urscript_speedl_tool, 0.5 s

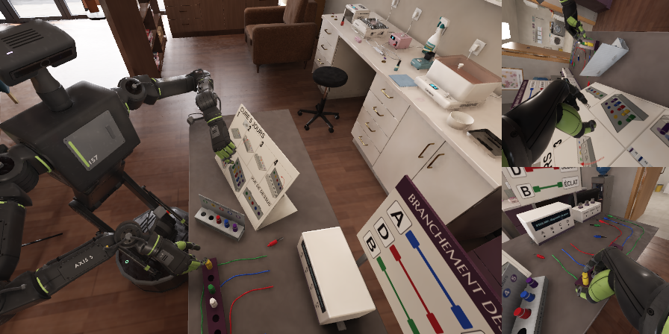R -158 742 270, 51 77 38, 60 -1 -80, 17, tips 15 25 124, 15 70 125, 6 44 74, -10 40 66, -22 39 60. L -71 664 617, 57 82 -5, 9 -1 100, 24, tips 15 -20 124, 15 -74 126, 7 -43 74, -10 -40 66, -21 -39 59. Base. Camera 842, 0 76 65, 100 0 0

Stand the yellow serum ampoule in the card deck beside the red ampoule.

speedl(in_tool([-0.044, 0.046, -0.021, -0.02, 0.01, 0.01]), a=5) # right
rq_move(209) # right
set_thumb([0.000, 0.000, 0.000]) # right
set_index([0.000, 0.000, 0.000]) # right
set_middle([0.000, 0.000, 0.000]) # right
set_ring([0.000, 0.000, 0.000]) # right
set_little([0.000, 0.000, 0.000]) # right
speedl(in_tool([0.000, 0.000, 0.000, 0.00, 0.00, 0.00]), a=5) # left
rq_move(191) # left
set_thumb([0.000, 0.000, 0.000]) # left
set_index([0.000, 0.000, 0.000]) # left
set_middle([0.000, 0.000, 0.000]) # left
set_ring([0.000, 0.000, 0.000]) # left
set_little([0.000, 0.000, 0.000]) # left
set_base([0.000, 0.000, 0.000])
